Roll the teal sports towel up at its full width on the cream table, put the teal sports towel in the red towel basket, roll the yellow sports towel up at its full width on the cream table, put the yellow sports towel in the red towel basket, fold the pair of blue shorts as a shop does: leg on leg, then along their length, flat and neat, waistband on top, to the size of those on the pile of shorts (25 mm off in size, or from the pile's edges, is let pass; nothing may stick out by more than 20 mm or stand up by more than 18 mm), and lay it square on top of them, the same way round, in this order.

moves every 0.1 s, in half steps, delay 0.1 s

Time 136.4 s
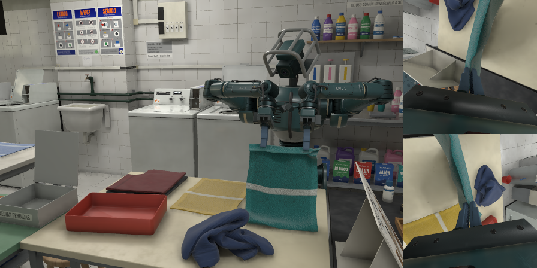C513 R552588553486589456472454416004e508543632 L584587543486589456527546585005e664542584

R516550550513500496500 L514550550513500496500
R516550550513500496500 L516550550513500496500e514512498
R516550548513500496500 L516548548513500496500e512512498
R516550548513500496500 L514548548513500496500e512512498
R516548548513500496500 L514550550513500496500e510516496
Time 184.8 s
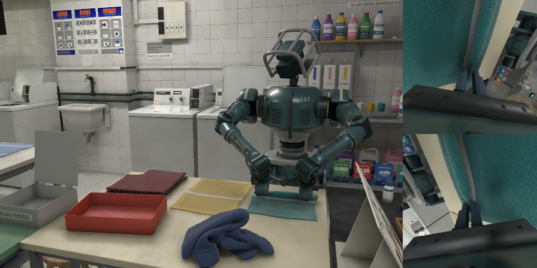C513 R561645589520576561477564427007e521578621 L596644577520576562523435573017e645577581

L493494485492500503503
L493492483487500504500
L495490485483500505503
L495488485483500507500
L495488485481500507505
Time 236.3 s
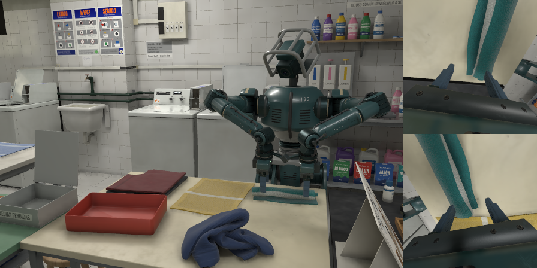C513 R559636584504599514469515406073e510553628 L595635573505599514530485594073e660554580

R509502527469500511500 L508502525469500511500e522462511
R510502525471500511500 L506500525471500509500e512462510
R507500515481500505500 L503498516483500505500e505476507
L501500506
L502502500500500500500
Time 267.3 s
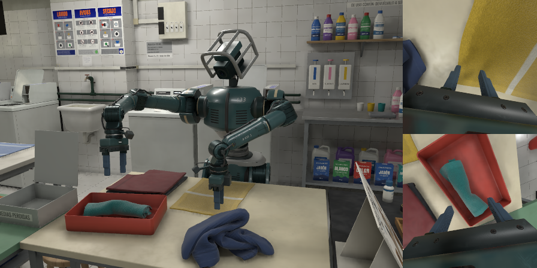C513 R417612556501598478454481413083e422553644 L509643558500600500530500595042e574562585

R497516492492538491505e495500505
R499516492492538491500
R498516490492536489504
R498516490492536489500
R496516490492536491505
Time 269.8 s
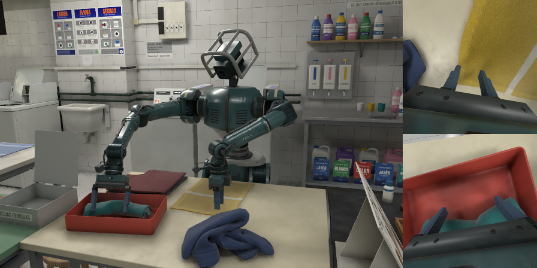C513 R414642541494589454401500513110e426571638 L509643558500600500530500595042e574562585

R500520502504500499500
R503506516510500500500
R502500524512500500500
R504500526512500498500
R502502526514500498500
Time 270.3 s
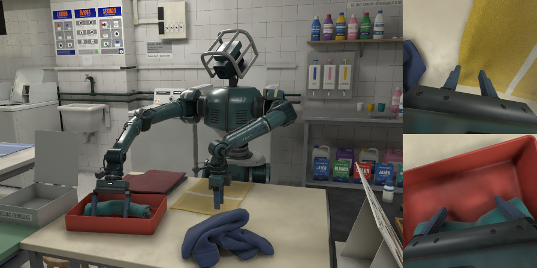C513 R414647542494591459401500513110e429574636 L509643558500600500530500595042e574562585

R504500526514500498500
R506500521512500498500
R503500520510500498500
R503502518510500498500
R503502518510500498500
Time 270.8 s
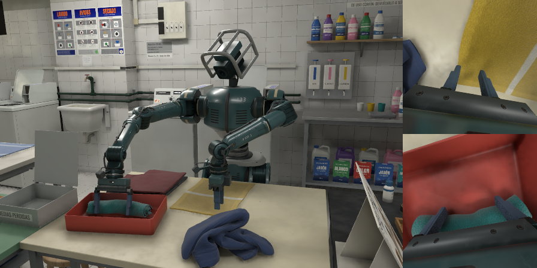C513 R415647548496595469401500513110e427572637 L509643558500600500530500595042e574562585

R503502516510500498500e504492499
R503500518510500498500e503488495
R503500516510500498500e504496497
R505500515510500496500e502500500
R502502512
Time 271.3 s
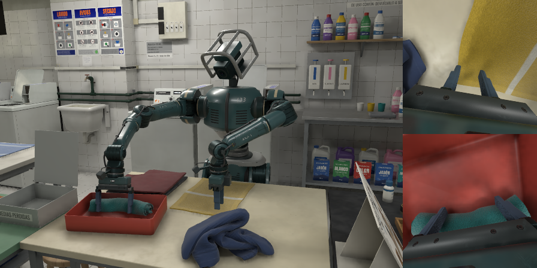C513 R415647552497597477401500513110e428571637 L509643558500600500530500595042e574562585

R501500504502500500500
hold
hold
hold
R498498486494500501500
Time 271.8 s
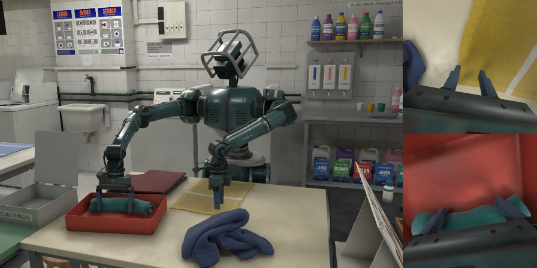C513 R416647554497598480401500513110e428571637 L509643558500600500530500595042e574562585

R495496472488500502500
R494496464486500502500
R494492466486500502500
R496478476488500502500
R498464486490502502500
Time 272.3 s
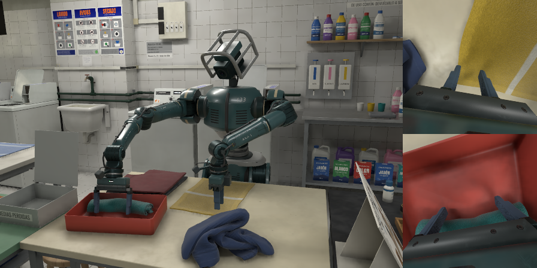C513 R415646547496595470401500513110e430573635 L509643558500600500530500595042e574562585

R499456492492502501500
R499456494494500501500
R499458494494500501500
R500458498494500501500
R508460513502500500500e488462514
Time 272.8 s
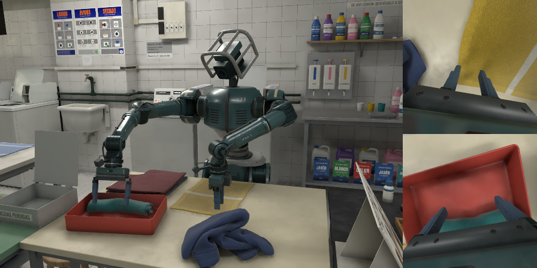C513 R414635545495593464401500514110e426567638 L509643558500600500530500595042e574562585

R517464532510500498500
R523464543514500498500
R522466547516500497500
R522466545516500497500
R524466545515500495500
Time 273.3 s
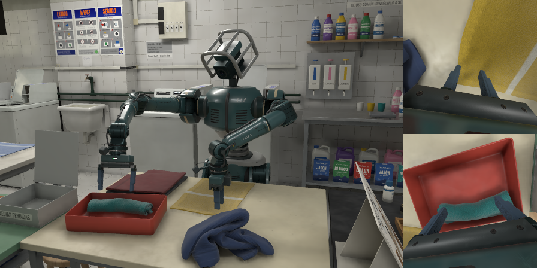C513 R419625554496596473401499514110e422557643 L509643558500600500530500595042e574562585

R524464545515500495500
R521466541514498498500e495468517
R514478524
R506492509504500499500
hold
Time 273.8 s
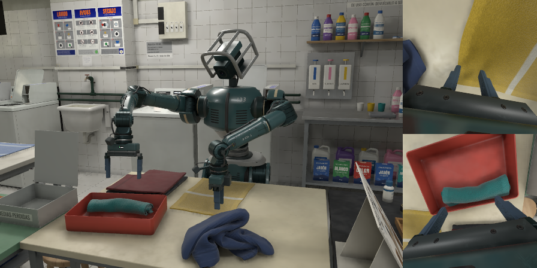C513 R423617563497598482401499513110e420549647 L509643558500600500530500595042e574562585

hold
R518504499502486502494
R537508502503472504489
R547512502505466503500
R545510503505466503492
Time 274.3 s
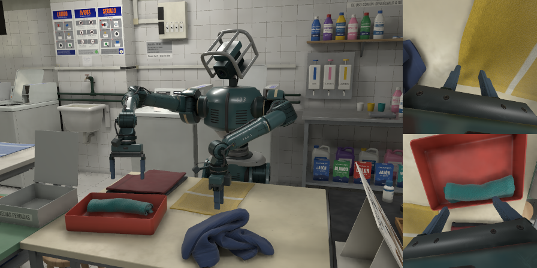C513 R428619563498599484400498501099e421550647 L509643558500600500530500595042e574562585

R543510501505466503500
R543510503505466503495
R545510503505466503500e514498486
R545510503505466503494e516496485
R545510503505466503500
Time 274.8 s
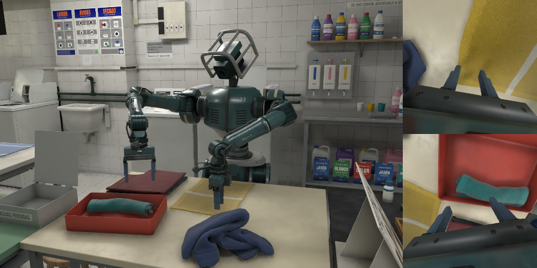C513 R439621564499599488405496470084e423550644 L509643558500600500530500595042e574562585

R543510503505466505494
R543510503505466505500
R545510503505466503495
R543510503505466503500
R543512503505466503493
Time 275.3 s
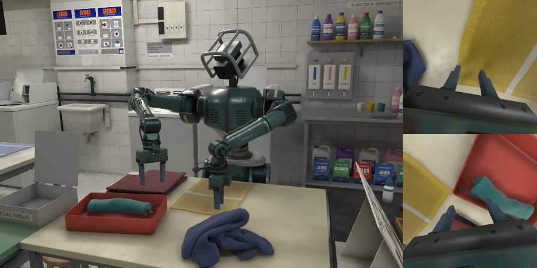C513 R451624565499600492418494443070e427551640 L509643558500600500530500595042e574562585

R547524504504466501500e519508481
R550538506504464501493e521510480
R550546508506464499500
R550546506506464499493
R550544506504464499500
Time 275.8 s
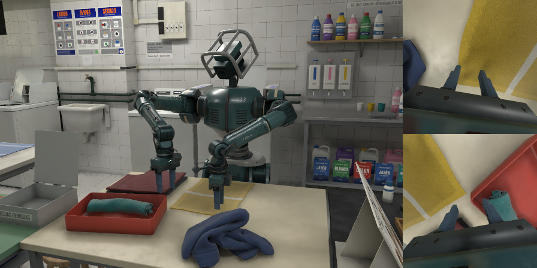C513 R463632567499600496441497419052e432554635 L509643558500600500530500595042e574562585

R550544508504464499493
R550544508504464499500
R551558512508466499500
R536562512510478498500
R516562513
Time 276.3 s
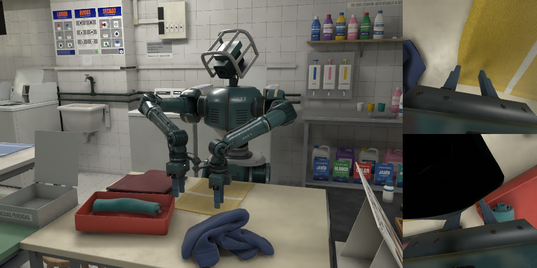C513 R475636567498600495468495405042e437558630 L509643558500600500530500595042e574562585

hold
hold
hold
hold
hold
hold
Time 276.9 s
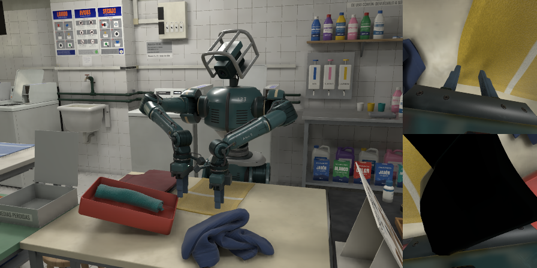C513 R478636567498600494470494405042e439558630 L509643558500600500530500595042e574562585

hold
R488558516515500495500
hold
hold
hold
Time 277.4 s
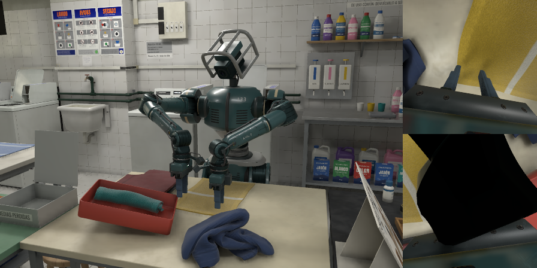C513 R477636567498600494470493405042e438558630 L509643558500600500530500595042e574562585

hold
R492556515
R492544515
R494530515e505510495
R496516513e502504500
R500504514
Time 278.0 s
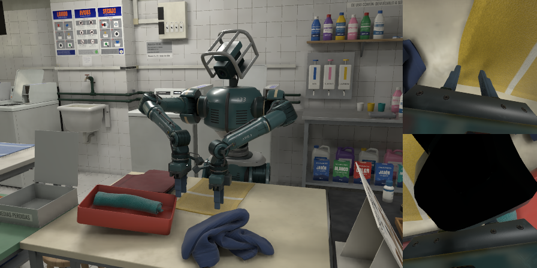C513 R476636567498600496470495405043e438557630 L509643558500600500530500595042e574562585

R502502510
hold
hold
hold
hold
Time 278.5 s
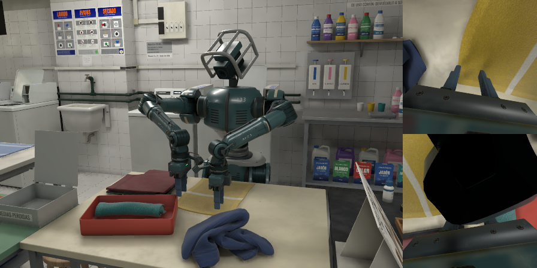C513 R477636569500600500470500405042e438557630 L509643558500600500530500595042e574562585

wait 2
R502488498498502498503
R507476493494500499505
R506476475490496502500
R503488459490490504503
R501496447488486504500
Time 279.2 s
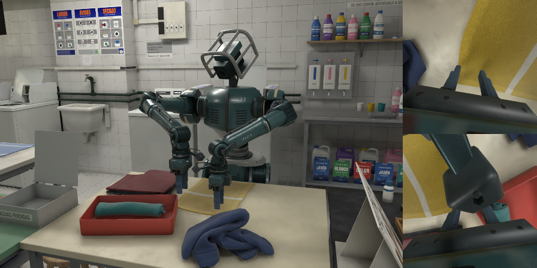C513 R478632564499600495473494404050e440556629 L509643558500600500530500595042e574562585

R501498447488486502503
R501498447488486502500
R501496447488486502503e528504487
R502498449488486502500e528504487
R502496449486486502500e524510488
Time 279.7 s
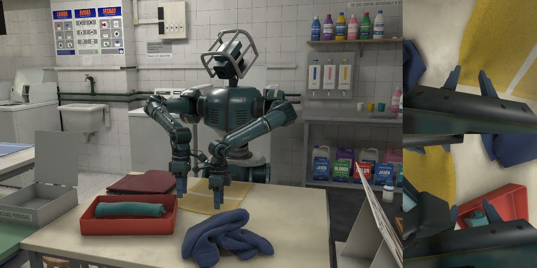C513 R478631552499599485485485402056e445558626 L509643558500600500530500595042e574562585

R501502457484486503500
R500506465480488503504
R497508472480488503500
R498508474482490501500
R497504482488494500500
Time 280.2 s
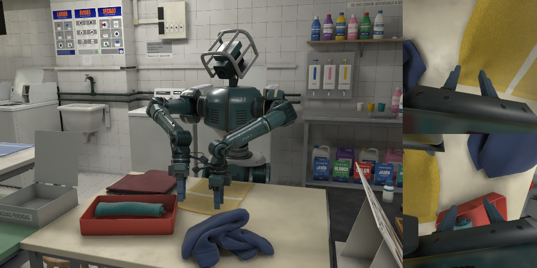C513 R479632542499596471497471404060e448560625 L509643558500600500530500595042e574562585

hold
hold
hold
R500518500500498500500
R498536500
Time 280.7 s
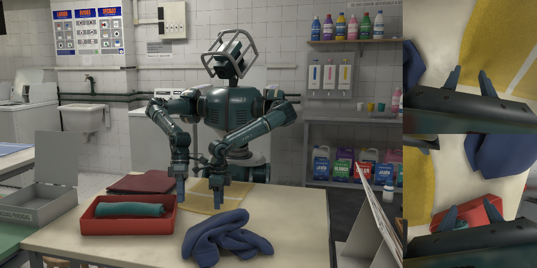C513 R479632541500594467498467406060e447561625 L509643558500600500530500595042e574562585

R498548500498498502500
R496542499
R488532500
R476518500
R470508501498502500500
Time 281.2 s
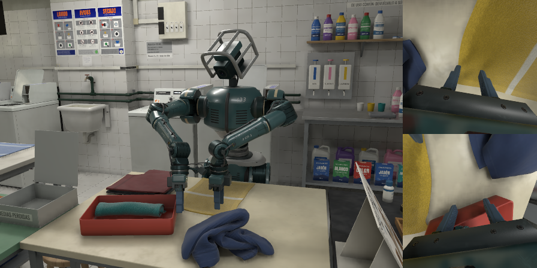C513 R477642540500594466500466406060e447567625 L509643558500600500530500595042e574562585

R470502501498506500500
R468502501498508500500e488494504
R468500501498508500500
R470500501498508500500
R470500501500508500500
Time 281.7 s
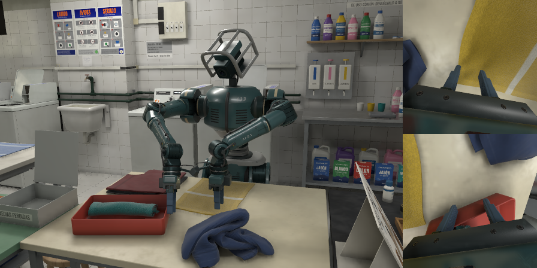C513 R469643541498593465495464407060e443566626 L509643558500600500530500595042e574562585

R470500501500506500500
R474500502498504500500
R478500502
R478500500498504500500
R478500500
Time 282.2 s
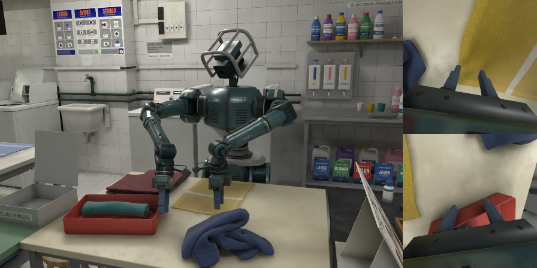C513 R462643541496593463491463407060e439566628 L509643558500600500530500595042e574562585

R478500502500504500500
R476500502500504500500
R478500502498504500500
R486500500
hold
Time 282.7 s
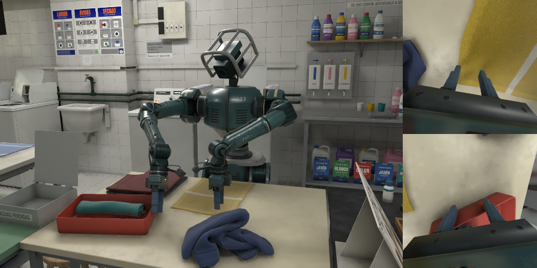C513 R457643541495593463488462408060e437567630 L509643558500600500530500595042e574562585

hold
hold
R516498513508504499496
R533496529514506498492e513480492
R542494536518508497500e513482494
R538496536518508497500e513484494
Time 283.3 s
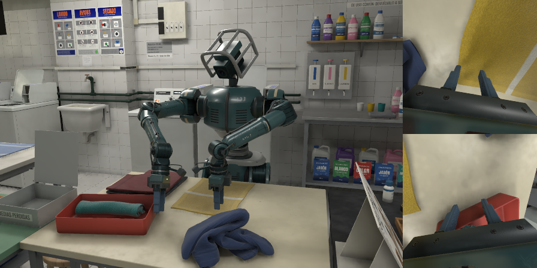C513 R459642544495594467486467407052e438565629 L509643558500600500530500595042e574562585

R535500541517508495500e507490495
R532502545517508495495
R531506550519508495500
R531504550517508495500
R531506550517508495500
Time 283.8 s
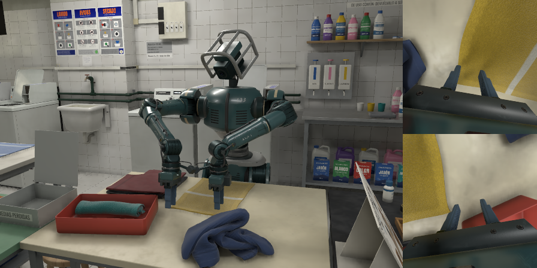C513 R468642555496598483478483404047e439562629 L509643558500600500530500595042e574562585

R530506548517508495495
R530506548519508495500
R528506546517508495500e502494500
R517504530512506498500
R506500511504502499500
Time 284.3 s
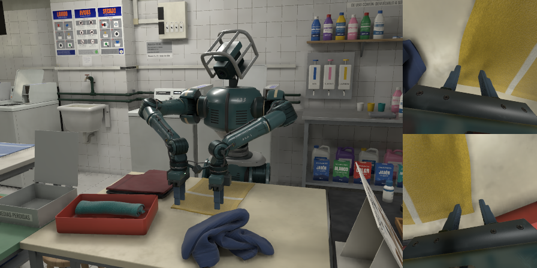C513 R476644568500600499470499404042e439562629 L509643558500600500530500595042e574562585

hold
R500500500
R502502502 L502502500
R509512505 L507512495
R515524508 L514524488
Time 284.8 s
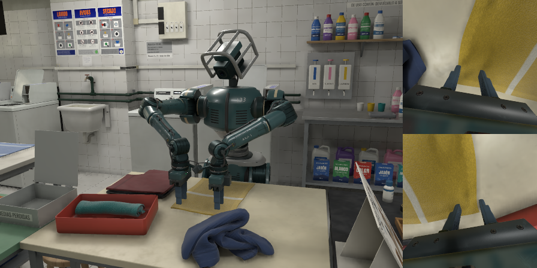C513 R477644569500600500470500405042e439561629 L509643558500600500530500595042e574562585

R513528506 L513528490
R506522501 L505522495
L500510500
L498504500
R500500500
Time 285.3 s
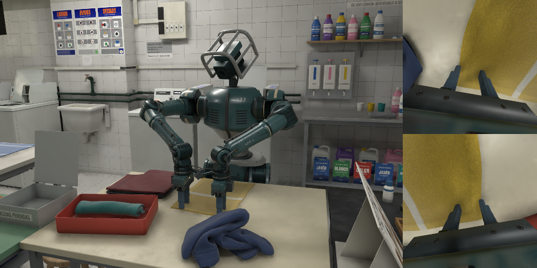C513 R479649570500600501470500405042e440564628 L511648556500600500530500595042e575565585

hold
hold
hold
R498500500
L498502500
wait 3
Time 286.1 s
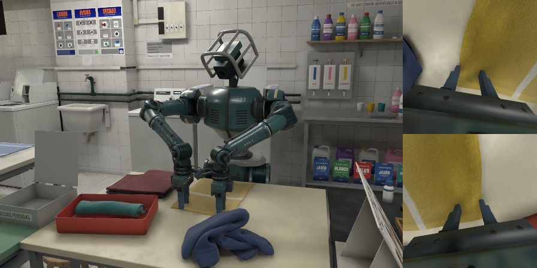C513 R479649570500600500470500405042e440564628 L511649556500600500530500595042e574566585

R500502500
R500504500 L500504500
R500506500
R500506500 L500504500
R500506500
R500506500 L500506500
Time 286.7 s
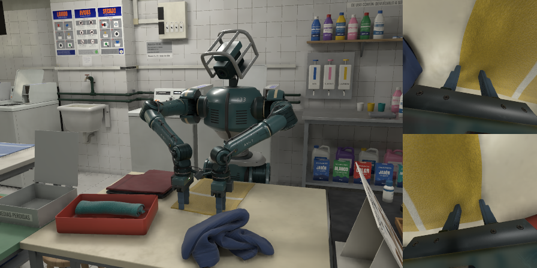C513 R479650570500600500470500405042e440564628 L511649556500600500530500595042e574566585

hold
hold
R500506500500500500490 L500506500500500500490
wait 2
R498506500500500500497 L500506500500500500497
hold
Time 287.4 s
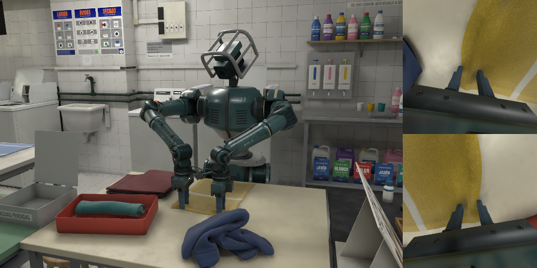C513 R479650570500600500470500405032e440565628 L511649556500600500530500595032e574566585

hold
R498506500500500500492 L502506500500500498492
hold
R500506500500500500497 L500506500500500500497
hold
